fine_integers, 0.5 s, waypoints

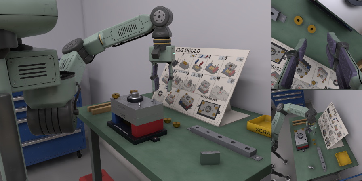R 630 11 995, 0 0 -100, -50 86 0, 40. Base. Camera 76 -605 1188, 56 79 -24, 81 -58 -4
63049,1113,99512,-8196,30311,22,4041,0,0,0

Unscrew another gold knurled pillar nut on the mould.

56437,8623,100744,7741,30509,52,4042,-2,18,1
